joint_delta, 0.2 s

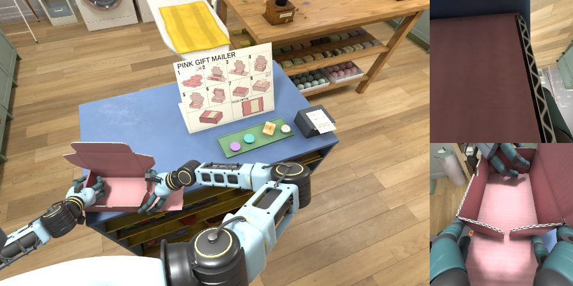R joints 54 61 -92 113 94 -25 44, 391 -77 828, 15 73 -67, 98 -20 1, 112, tips 19 -65 131, 19 88 117, -19 62 132, -19 -64 132. L joints 28 45 -70 117 -7 -58 -27, 482 103 831, 77 -18 -61, 30 95 9, 17, tips 18 19 133, 19 -14 130, -19 -14 132, -19 28 134. Torso joints 710. Base. Camera 26 -212 1627, 53 -17 -83, -27 -96 2

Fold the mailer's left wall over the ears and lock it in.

R499493503491516491483500t500503501i500493504m500505498r500500500 L493497500486484520514506t499495499i500488504m500500500r500499500 T499 B500500500
